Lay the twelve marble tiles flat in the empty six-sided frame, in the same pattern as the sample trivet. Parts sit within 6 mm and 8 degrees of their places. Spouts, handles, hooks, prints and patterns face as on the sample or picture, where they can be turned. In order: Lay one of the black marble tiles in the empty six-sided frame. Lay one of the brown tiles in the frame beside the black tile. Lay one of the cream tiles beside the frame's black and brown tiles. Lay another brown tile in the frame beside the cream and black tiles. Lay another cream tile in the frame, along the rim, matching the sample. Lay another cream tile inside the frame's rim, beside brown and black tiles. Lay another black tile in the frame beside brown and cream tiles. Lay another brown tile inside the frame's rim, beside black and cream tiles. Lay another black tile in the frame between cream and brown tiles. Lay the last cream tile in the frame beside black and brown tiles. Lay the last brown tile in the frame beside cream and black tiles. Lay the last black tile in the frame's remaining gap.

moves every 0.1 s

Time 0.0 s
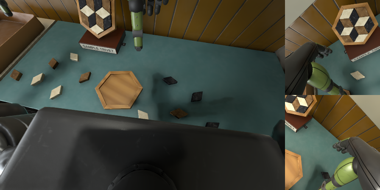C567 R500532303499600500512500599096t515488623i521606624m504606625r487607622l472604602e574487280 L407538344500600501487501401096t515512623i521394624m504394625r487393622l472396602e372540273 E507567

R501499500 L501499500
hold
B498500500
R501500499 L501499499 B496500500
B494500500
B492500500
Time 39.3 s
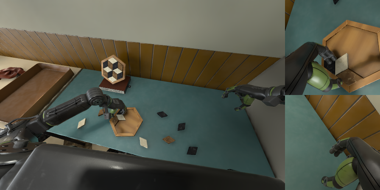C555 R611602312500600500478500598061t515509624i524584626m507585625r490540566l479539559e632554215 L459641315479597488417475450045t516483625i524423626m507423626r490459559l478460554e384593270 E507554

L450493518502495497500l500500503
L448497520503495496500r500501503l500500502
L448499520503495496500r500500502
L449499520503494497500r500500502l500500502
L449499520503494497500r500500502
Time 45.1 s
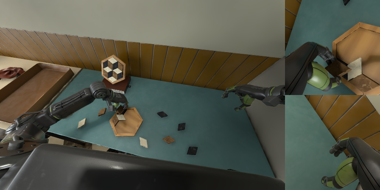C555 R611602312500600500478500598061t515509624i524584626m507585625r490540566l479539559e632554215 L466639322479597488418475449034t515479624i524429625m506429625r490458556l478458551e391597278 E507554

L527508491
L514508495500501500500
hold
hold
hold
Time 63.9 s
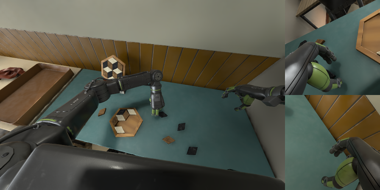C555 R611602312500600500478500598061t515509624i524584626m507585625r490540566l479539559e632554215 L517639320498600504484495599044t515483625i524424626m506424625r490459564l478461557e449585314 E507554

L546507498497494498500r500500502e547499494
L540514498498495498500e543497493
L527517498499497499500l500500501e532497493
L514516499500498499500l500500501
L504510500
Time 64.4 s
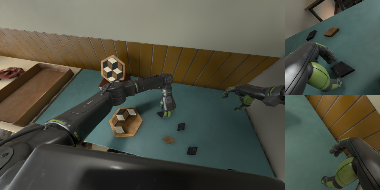C555 R611602312500600500478500598061t515509624i524584626m507585625r490540566l479539559e631554215 L535647320499600500476500597044t515483625i524424626m506424625r490459566l479461559e468585311 E507554

hold
hold
hold
L498502496
L497507494500501500500
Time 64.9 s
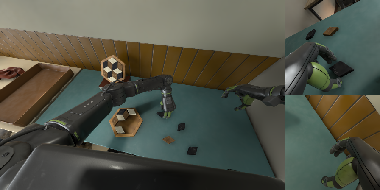C555 R611602312500600500478500598061t515509624i524584626m507585625r490540566l479539559e632554215 L535648319500600500476500597044t515483625i524424626m506424625r490459566l479461559e468585311 E507554

L497510495
L498511498
L499507499
L500503499t500494500i500506500m500505500
hold
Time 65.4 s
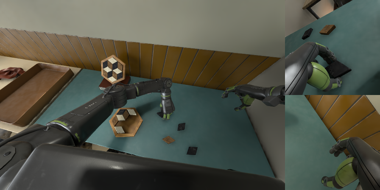C555 R611602312500600500478500598061t515509624i524584626m507585625r490540566l479539559e632554215 L535652318500600500477500597039t515480625i524427626m506426625r490459566l479461559e469588309 E507554

L500499500i500507500m500505500
Lt500500499i500502500
L499497499t500495499i499504499m500502499
L499491499t501490498i499505499m500503499r500500497l500500498
L498483499500499500500t501486497i499506498m500505498l501500497
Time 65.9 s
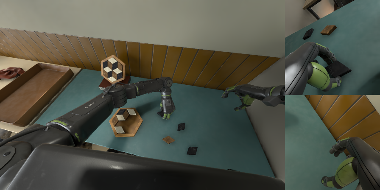C555 R611602312500600500478500598061t515509624i524584626m507585625r490540566l479539559e632554215 L535651318500600500477500597035t515480624i524429626m506429625r490459566l479461559e469587309 E507554

L491472498502494501500r500500497e478489512
L481467497503489502500t501487498i499507499r500500497l501499497e462486517
L469475495504485503500t501488498r500500497e451491514
L461487493504483503500l500500498e446498507
L460494492504482503500i500507498r500500497l500500498e447500501
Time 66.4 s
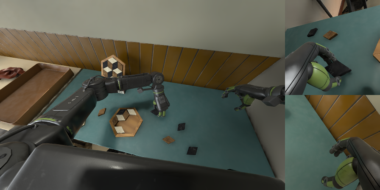C555 R611602312500600500478500598061t515509624i524584626m507585625r490540566l479539559e632554215 L521639317494600507454492588034t515478624i523429626m507429625r490460561l479460555e448583316 E507554

L462497492504482503500e452499498
L464499493505482504500r500499497l500499498
L464499493505482504500
L463499493504482504500
L461500493504482504500r500499498l500499499
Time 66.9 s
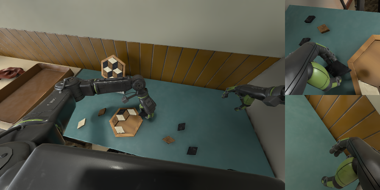C555 R611602312500600500478500598061t515509624i524584626m507585625r490540566l479539559e632554215 L504639314486598512430482569034t515478624i524429625m507429625r490459558l479459552e423582313 E507554

L458501493505483504500
L457503493504484503500
L466506494503488502500r499499499l500499499
L477509496502493502500
L489507498
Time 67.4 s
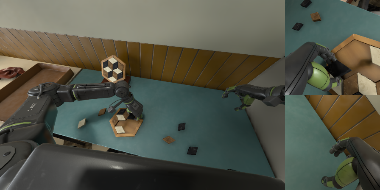C555 R611602312500600500478500598061t515509624i524584626m507585625r490540566l479539559e633554215 L484642312477596514416473548034t515478624i524429625m507429625r490457556l478458551e404580304 E507554

hold
L499499499500500500500
hold
hold
L498502501499498500500
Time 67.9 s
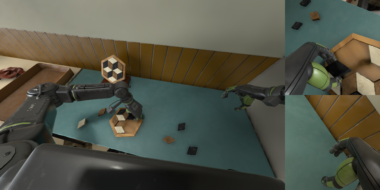C555 R611602312500600500478500598061t515509624i524584626m507585625r490540566l479539559e632554215 L484643311477596513416474548034t515478624i524429625m507429625r489457556l478458551e403580304 E507554

L498506502498496501500
L499508501498497501500
L499509499
L499508499
L500506500e502500501
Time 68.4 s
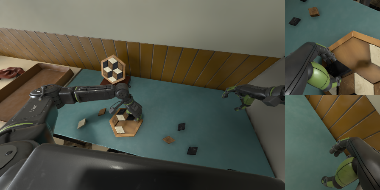C555 R611602312500600500478500598061t515509624i524584626m507585625r490540566l479539559e632554215 L484647312476596510415474545034t515478624i524429625m507429625r489457556l478458551e404582303 E507554

L500504500
hold
L498500500
Lt501491498i499505499m499504499
L496499501t500497500i500502500m500501500
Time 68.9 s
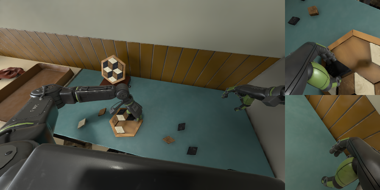C555 R611603312500600500478500598061t515509624i524584626m507585625r490540566l479539559e632554215 L484649312476596510415474545034t515479624i524429625m506429625r489457556l478458551e404582304 E507554

L496499501t500501500i500499500m500499500
L497498501t500503500i500497500m500497500
L498497500t500504500i500496500m500496500
L499491500
L502484498t500502500i500497500r500502502l500501501
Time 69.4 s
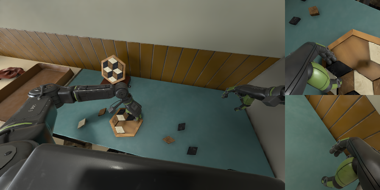C555 R611603312500600500478500598061t515509624i524584626m507585625r490540566l479539559e632554215 L483646313476596510415474545043t515483624i524425626m507424625r489457556l478458551e404581303 E507554

L513480491499503499500r500502506l501502505
L527479483498508498500r500500505l501503505
L538485477497511497500r500501504l500501504
L543493473496513496500r500500502l500500502
L545498472495515495500r500500502l500500502
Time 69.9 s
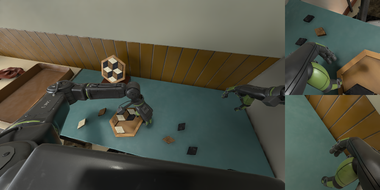C555 R611603312500600500478500598061t515509624i524584626m507585625r490540566l479539559e632554215 L498639304481598510422479559044t515483624i524423626m507424625r490460562l478460556e416583310 E507554

L545499472495517494500r500500502e545509512
L544499473496518494500r500500502l501500502e546509509
L544499473496517494500r500500502e548510505
L545499472495516494500r500500502
L544500473495516495500l500500501
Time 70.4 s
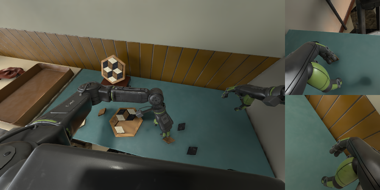C555 R611602312500600500478500598061t515509624i524584626m507585625r490540566l479539559e632554215 L526639288494600504446494584044t515483624i524423626m507424625r490459565l479460559e441588313 E507554

L541506475496514495500l500501501
L536513478497511496500r500500501
L525517484498508497500
L513517491499505498500
L504510497
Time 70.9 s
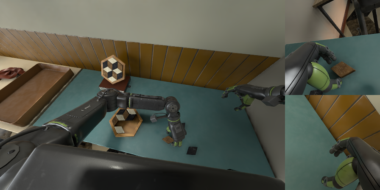C555 R611602312500600500478500598061t515509624i524584626m507585625r490540566l479539559e632554215 L540646279499600500460500591044t515483624i524423626m507424625r490459566l478461560e459594309 E507554

L499503499
hold
hold
L498503498500501499500
L497508496
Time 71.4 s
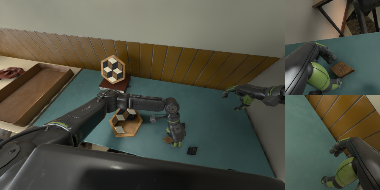C555 R611602312500600500478500598061t515509624i524584626m507585625r490540566l479539559e632554215 L540648279500600500461500592044t515483624i524423626m507424625r490459566l478461560e459595308 E507554

L497511497500501500500
L498511499
L499507499
L499503499t500495500i500506500m500505500
hold
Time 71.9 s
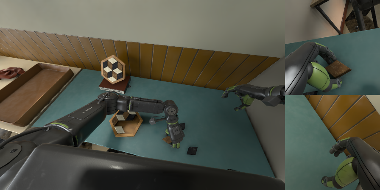C555 R611602312500600500478500598061t515509624i524584626m507585625r490540566l479539559e632554215 L540652278500600500461500592040t515481624i524426626m507426625r490459566l478461560e459597306 E507554

L500500500t500495500i500506500m500505500
Lt500499500i499506500m500505500
L500498499t500497499i499502499m500502499
L499492499t500492499i499504499m500503499r500500498l501500498
L499484500500499500500t501486497i499504498m499503498r500500497
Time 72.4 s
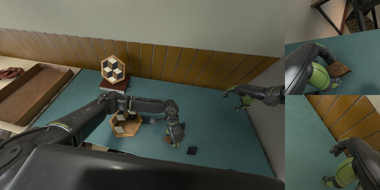C555 R611602312500600500478500598061t515509624i524584626m507585625r490540566l479539559e632554215 L540651278500600500461500592036t515480624i524429625m507429625r490459566l478461559e460597307 E507554

L496475502500493500500t501487498l501499497e492489509
L493470503500487499500i500506499m500505499r500500497
L486475506500483499500i500507499m500506499r500500497l501499497
L480485510500482499500
L478492511500482499500r500500497l500500498
